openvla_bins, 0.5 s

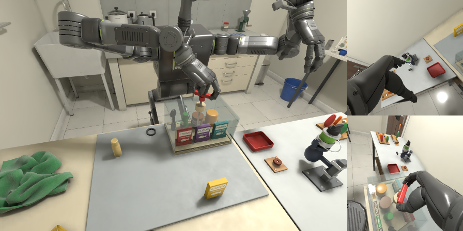R 109 -84 611, 9 64 76, 87 32 -38, 59, tips 15 8 124, 24 82 125, 7 82 125, -10 42 56, -22 42 51. L 439 -192 601, -3 77 64, -31 -61 73, 96, tips 15 12 123, 21 -106 124, 4 -106 125, -13 -107 122, -28 -104 102. Base. Camera 550, 2 -77 -64

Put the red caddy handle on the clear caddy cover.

126 136 133 130 127 129 117 129 128 128 128 128 128 128 128 128 127 129 128 128 128 128 128 128 128 128 128 128 255 128 128 128 128 128 128 128 128 128 128 128 128 128 128 128 128 128 128
